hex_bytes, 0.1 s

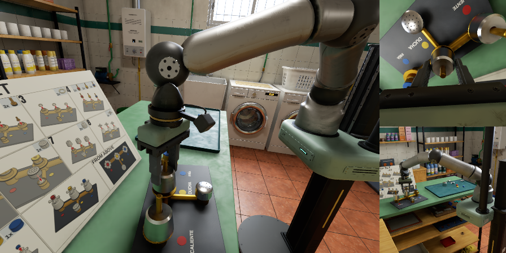R -34 251 325, 1 100 0, -53 0 -85, 47. Base. Camera 1210, 3 39 92, 100 -8 0

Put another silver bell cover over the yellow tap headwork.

80A7FD81C800800800A92800800800
